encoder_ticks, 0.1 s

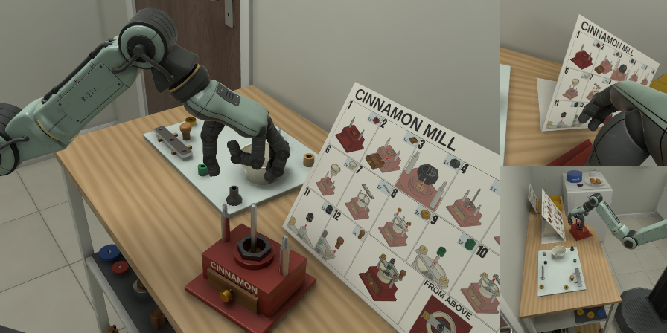R joints 51 37 94 2 -92 -3, 533 -515 168, 2 -2 -100, 68 -73 3, 74, tips 20 9 149, 31 102 150, 8 102 150, -13 49 79. Torso joints 588. Base. Camera 46 -1087 668, 55 63 -55, 75 -66 0
2628,2467,3118,2076,998,2010,74,20,9,149,31,102,150,8,102,150,-13,49,79,588,0,0,2048

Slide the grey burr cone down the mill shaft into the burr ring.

2560,2440,3138,1988,993,2126,55,20,19,149,31,92,150,8,91,150,-13,48,79,588,0,0,2048
